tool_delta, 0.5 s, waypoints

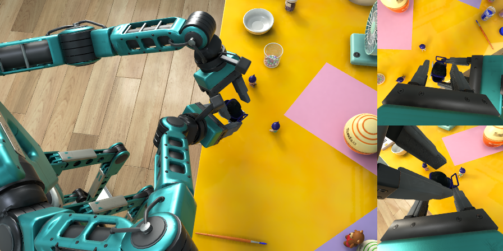R 17 841 403, 56 67 49, 66 0 -75, 59. L 37 795 411, 35 85 -39, -75 1 -66, 52. Camera 932, -8 91 41, 100 9 0

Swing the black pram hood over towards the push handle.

R502517503496500504494 L491510448500500500518
